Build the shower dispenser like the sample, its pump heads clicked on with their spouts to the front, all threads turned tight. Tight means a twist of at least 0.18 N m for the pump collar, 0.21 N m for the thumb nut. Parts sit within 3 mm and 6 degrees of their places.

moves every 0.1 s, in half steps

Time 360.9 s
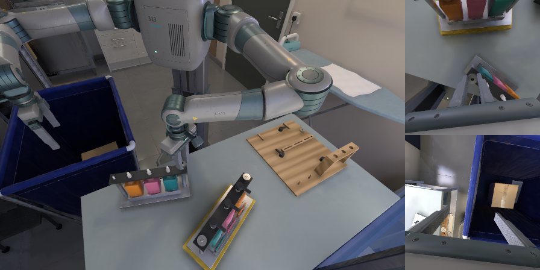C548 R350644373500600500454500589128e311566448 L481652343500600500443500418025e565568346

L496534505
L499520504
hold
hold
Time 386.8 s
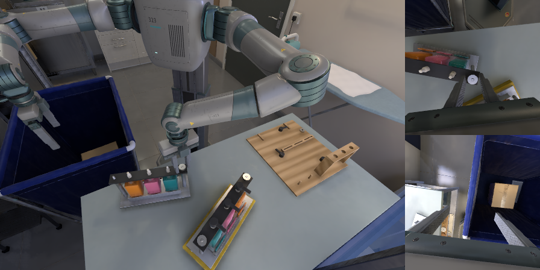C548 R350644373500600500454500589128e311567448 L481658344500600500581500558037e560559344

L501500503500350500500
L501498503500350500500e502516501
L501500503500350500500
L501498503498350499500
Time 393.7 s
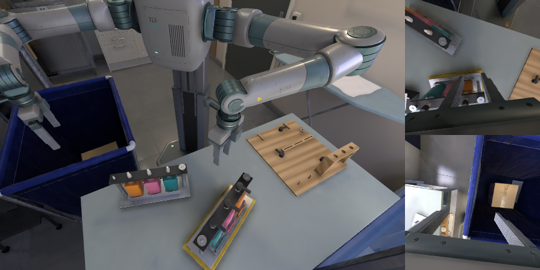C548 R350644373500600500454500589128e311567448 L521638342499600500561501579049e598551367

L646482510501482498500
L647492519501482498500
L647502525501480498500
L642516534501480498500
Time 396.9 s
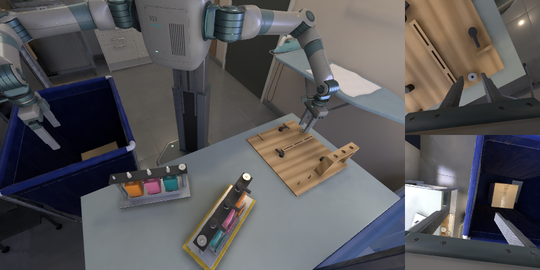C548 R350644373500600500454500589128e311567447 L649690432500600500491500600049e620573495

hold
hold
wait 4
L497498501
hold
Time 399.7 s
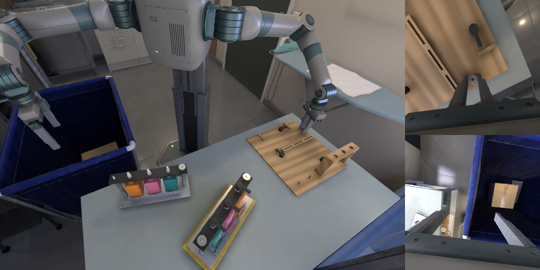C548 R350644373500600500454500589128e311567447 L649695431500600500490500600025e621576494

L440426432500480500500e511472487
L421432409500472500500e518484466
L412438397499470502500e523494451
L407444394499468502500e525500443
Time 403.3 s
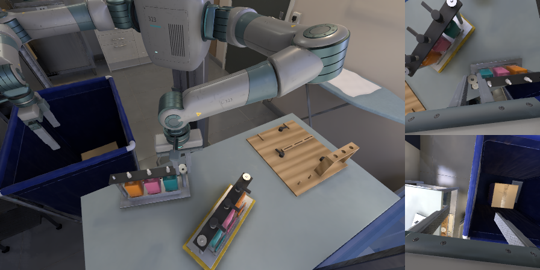C548 R350644373500600500454500589128e311567448 L481639329501600500402501479025e559544345

L347512504499466502500
L346510506499466502500e349512472
L348512507499466502500e347518479
L346512506499466502500e348518488
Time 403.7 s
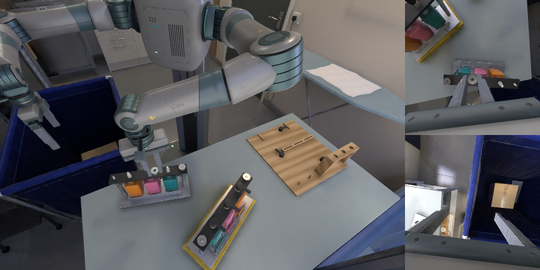C548 R350644373500600500454500589128e311567448 L460641329501600501407501463025e536546340

L348512507499466502500e348522496
L348512507497466501500e349524505
L355512507497466501500e353526513
L374508505497472501500e372524517
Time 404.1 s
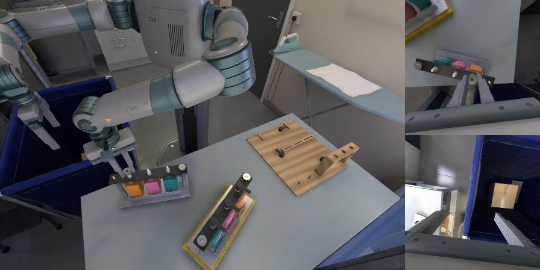C548 R350644373500600500454500589128e311567448 L432643330502600501417502444025e512549340

L401506506499478504500
L440502503499486504500
L472500503
hold
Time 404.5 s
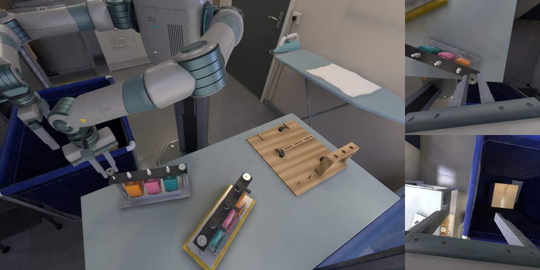C548 R350644373500600500454500589128e311567448 L419645330501600500423501437025e500551342

hold
hold
hold
hold
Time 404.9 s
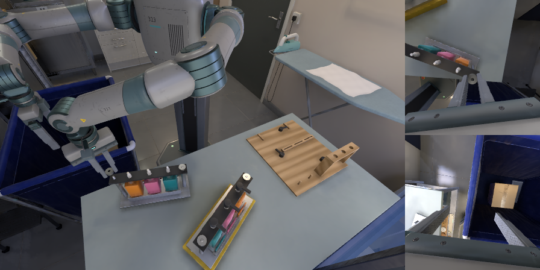C548 R350644373500600500454500589128e311567448 L419645330500600500423500436025e500552342

L502498501
L501508504
L497526510
L494542513
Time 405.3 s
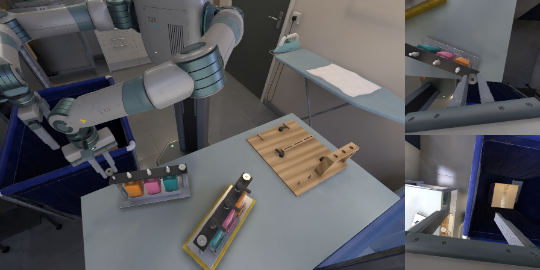C548 R350644373500600500454500589128e311567448 L418646331500600500423500436025e499552342

L491552514
L492550510
L496540507
L501528504
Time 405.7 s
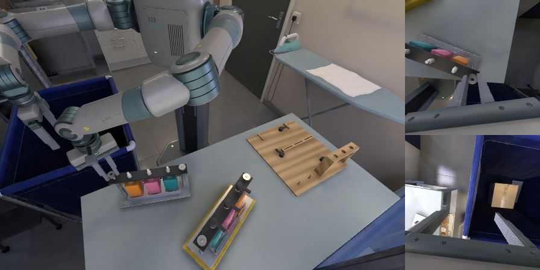C548 R350644373500600500454500589128e311567448 L417653332500600500423501436025e497558343

hold
hold
hold
hold
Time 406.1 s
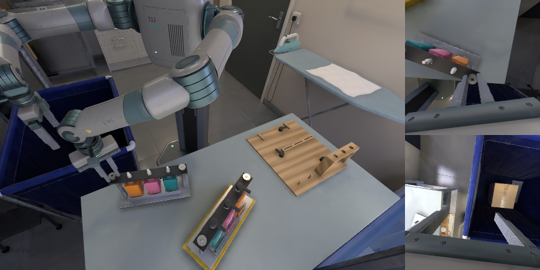C548 R350644373500600500454500589128e311567448 L417656332500600500423500436025e497559343

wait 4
L506496502
hold
hold
hold
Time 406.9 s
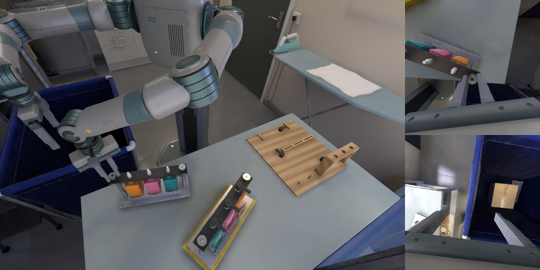C548 R350644373500600500454500589128e311567448 L417656333500600500423500436025e497559343

L504504501
L504508501500502500500
L504510501500518500500e491508501
L504506501500540500500e493504502
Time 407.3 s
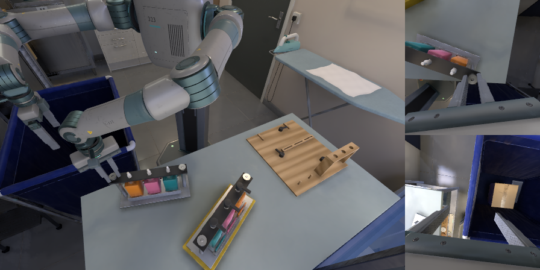C548 R350644373500600500454500589128e311567448 L417657333500600500420500440026e497560343

L504500501498578499500
L506498502498610499500
L506498502500632500500e500512500
L506498502500640500500
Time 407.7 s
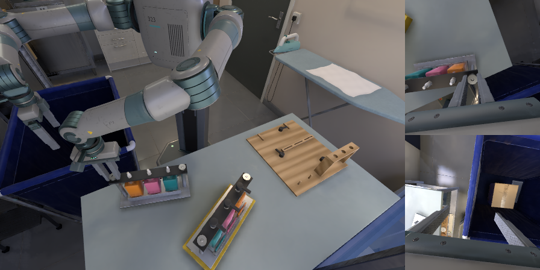C548 R350644373500600500454500589128e311567448 L417657333500600500400500493025e497560342

L506498502500644500500
L506498500500646500500e496510501
L506498500500646500500
L506498500500646500500
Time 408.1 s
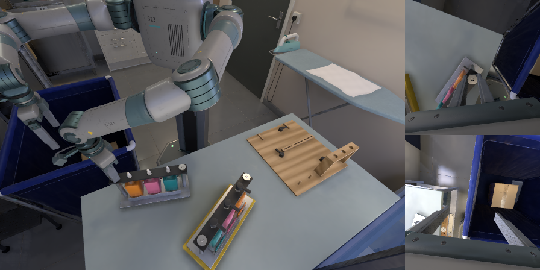C548 R350644373500600500454500589128e311566448 L417657333500600500425500566025e498561342

L504498499500646500500e497512501
L504498499500646500500
L504498499500646500500e497508501
L504498499500646500500
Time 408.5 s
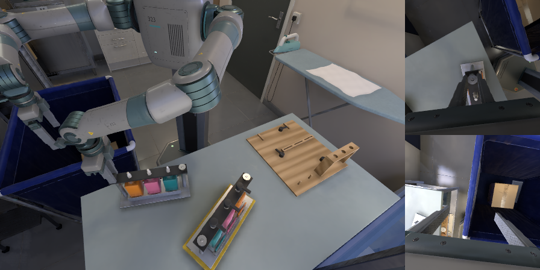C548 R350644373500600500454500589128e311567448 L417657332500600500485500599025e498563342

L504498499500646500500
L504500499500646500500e493506502
L504500499500648500500
L504500499500648500500
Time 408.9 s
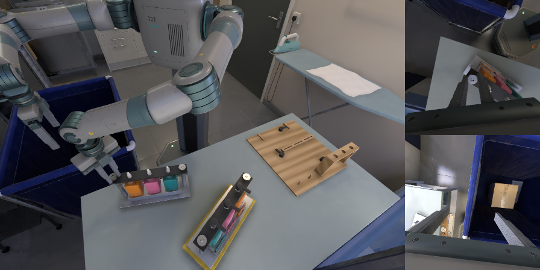C548 R350644373500600500454500589128e311566448 L417657332500600500568500573025e498563342

L504500499500648500500
L504500501500646500500e497508501
L504500501500646500500
L504500501500646500500
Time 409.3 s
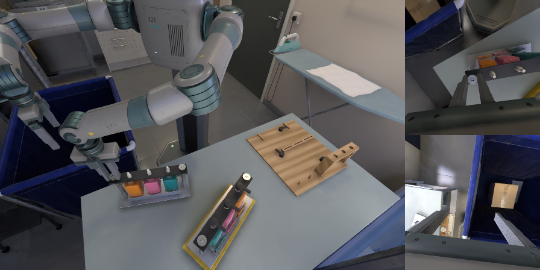C548 R350644373500600500454500589128e311567447 L417657332500600500600500503025e498565342

L504500501500646500500e493504502
L504500501500646500500
L504500501500646500500
L504500501500642500500
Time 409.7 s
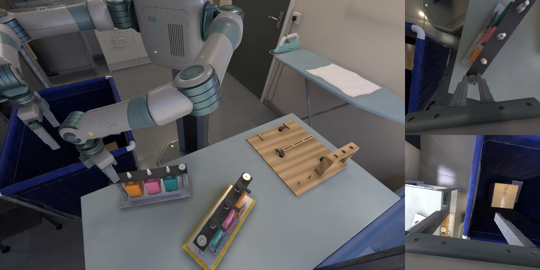C548 R350644373500600500454500589128e311566448 L417658332500600500572500430025e498565342

L504500501500616500500e493504502
L504500501500584500500
L504500501500548500500
L504498501500524500500
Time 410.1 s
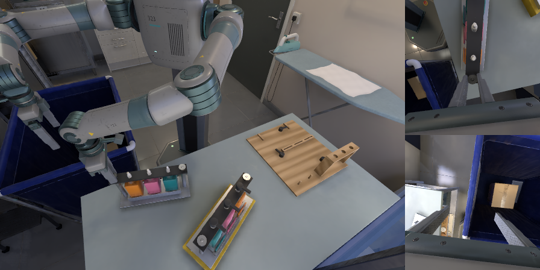C548 R350644373500600500454500589128e311566447 L417658332500600500534500406025e498565342

hold
hold
hold
hold
L504498501500486500512
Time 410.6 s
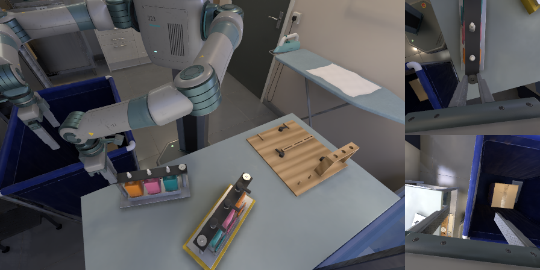C548 R350644373500600500454500589128e311566447 L417658332500600500532500405025e498565342

L504498501500468500500
L504498501500430500500
L504498501500394500500e491504501
L504498501500368500500
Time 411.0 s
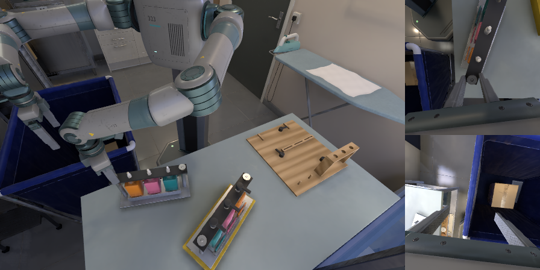C548 R350644373500600500454500589128e311566448 L417658332500600500566500425037e499565342

L504498501498356499500e493496502
L501496503500350500500
L501496503500348500500
L501498503500348500500e495498503
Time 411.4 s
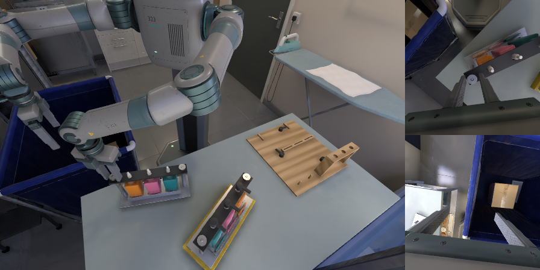C548 R350644373500600500454500589128e311566448 L417657332500600500599500485037e498565342

L504498501500348500500
L504498501498348499500
L503498503498348499500e493498502
L503498503498348499500
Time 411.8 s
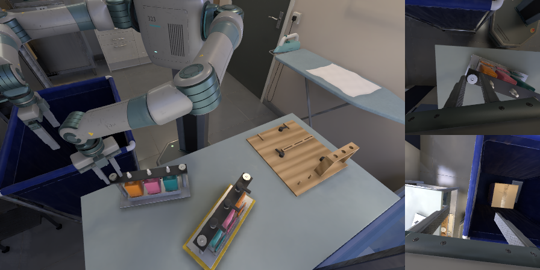C548 R350644373500600500454500589128e311566448 L417658332500600500578500563037e498564342

L501498503500348500500e495494503
L502498501499348502500
L502498501499348502500
L504498501500348500500e493496502
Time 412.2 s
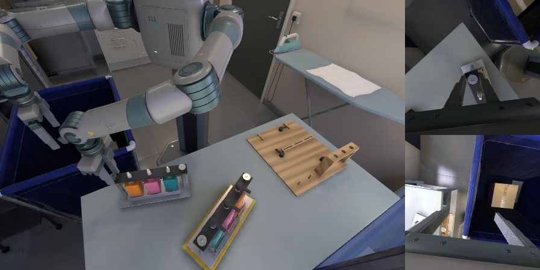C548 R350644373500600500454500589128e311566448 L417658332500600500506500600037e498563342

L504498501500348500500
L504496501500348500500
L503498503500348500500e493496502
L503498503500348500500
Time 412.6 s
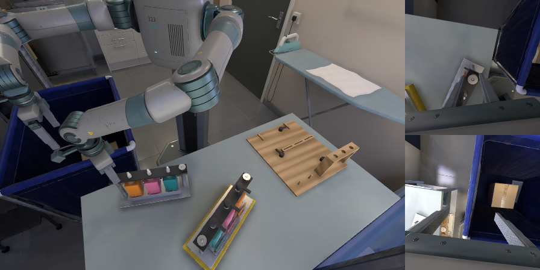C548 R350644373500600500454500589128e311566448 L417658332500600500423500564037e498562342

L504498501500348500500
L502498501500348500500e489496503
L502498501500348500500
L502498501499348502500
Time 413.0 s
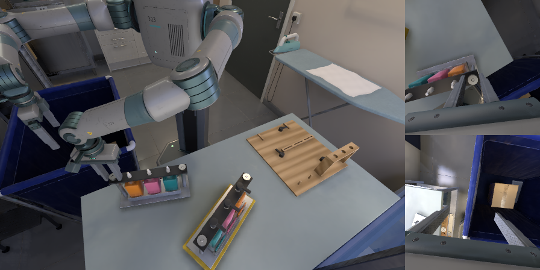C548 R350644373500600500454500589128e311566448 L417658332501600500400501497037e497561343

L503498503497348501500e491494501
L504498501498348499500
Re502500494 L504496501500354500500e489490503
L501498503500378500500
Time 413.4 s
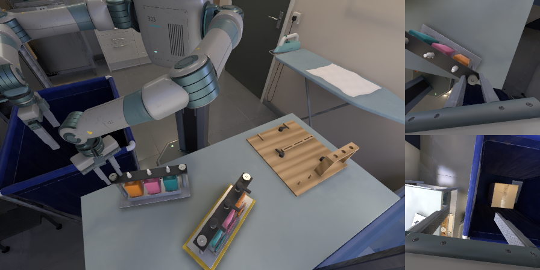C548 R350644373500600500454500589128e311566448 L417658332501600500441500419037e496559343

L501498503499412502484
L501498503499464502500
L504498501499514502500
L504498501500568500500
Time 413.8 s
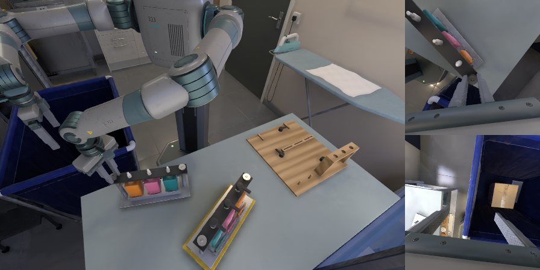C548 R350644373500600500454500589128e311566448 L417658332500600500458500409025e496559343

L504498501500608500495e498512499
L504498501500634500500
L504498501500646500500e496510501
L504498501500650500500
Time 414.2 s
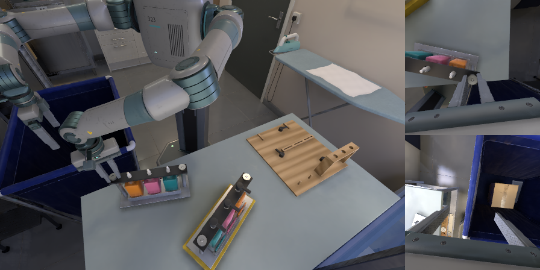C548 R350644373500600500454500589128e311566448 L417658332500600500409500459025e497560343

L504498501500652500500
L504498501500652500500e496510501
L504498501500652500500
L504498501500650500500
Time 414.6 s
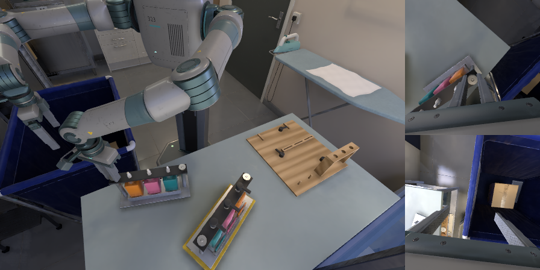C548 R350644373500600500454500589128e311566448 L417658332500600500408500539025e497561342

L504498501500650500500
L506498502501652498500e497514501
L506498502501652498500
L506498502501652498500e495504503
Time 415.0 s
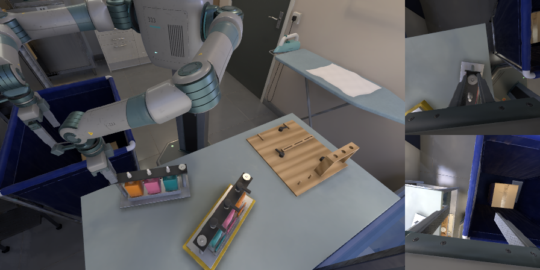C548 R350644373500600500454500589128e311567448 L417658332500600500457500590025e498563342

L506498502500652500500
L506498502500652500500
L506498500500652500500e497508501
L506498500501652498500
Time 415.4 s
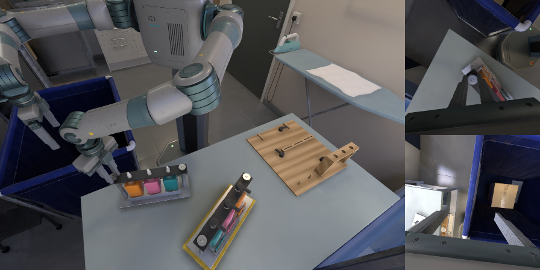C548 R350644373500600500454500589128e311566447 L417658333500600500546500589025e498564342

L506498500500650500500
L506498500500650500500e491504501
L504498499500652500500
L504498499498652499500
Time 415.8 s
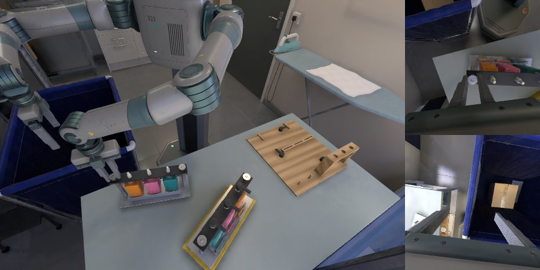C548 R350644373500600500454500589128e311566447 L417658333500600500593500536025e498564342

L504498499498652499500
L504498499500652500500e497508501
L504498499500652500500
L504498499500652500500e491506501
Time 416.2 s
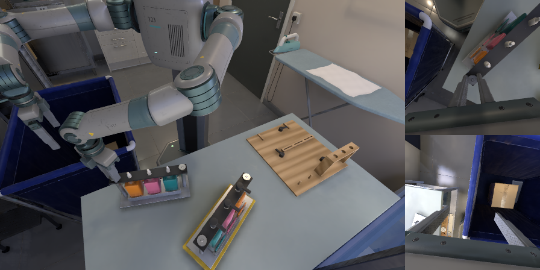C548 R350644373500600500454500589128e311566447 L417658333500600500584500447025e498565342

L504498499500646500500
L504498499500618500500
L504498499500584500500
L504498499500548500500e493500502
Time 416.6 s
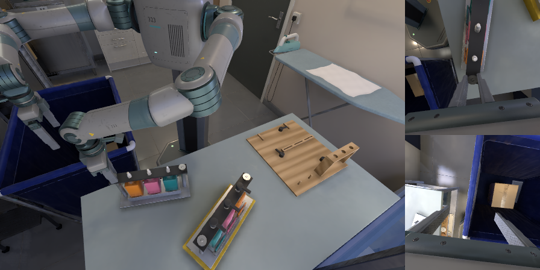C548 R350644373500600500454500589128e311566447 L417658333500600500538500407025e499566342

L504498499500524500500
hold
hold
hold
hold
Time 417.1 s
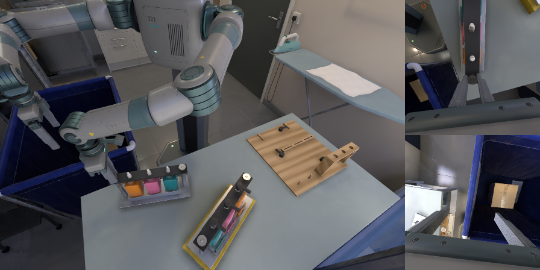C548 R350644373500600500454500589128e311566447 L417658333500600500531500405025e499565342

L503498499500486500512
L503498499500468500500
L502498501500428500500
L501498504500394500500e493502502
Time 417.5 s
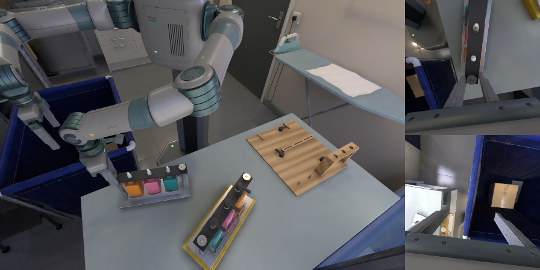C548 R350644372500600500454500589128e311566447 L417658332500600500545500411037e499566342

L503498505498366499500
L503498503498354499500e493496502
L503498503498350499500
L502498501499350502500
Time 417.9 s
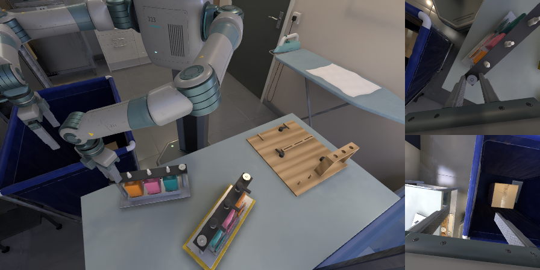C548 R350644373500600500454500589128e311566448 L417658332501600500594499465037e498565342

L502498501499348502500e497500501
L504498501499348502500
L504498501500348500500e493492502
L503498503500348500500
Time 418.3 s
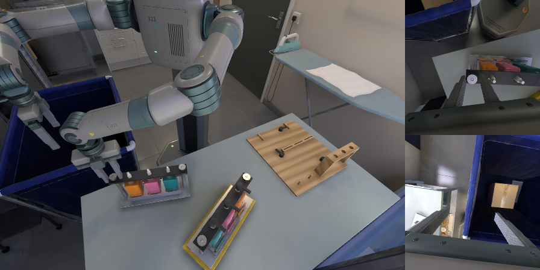C548 R350644373500600500454500589128e311566448 L417658332500600500589500545037e498564342

L501496503500348500500
L501496503500348500500e493500502
L502498501500348500500
L504498501500348500500e493496502
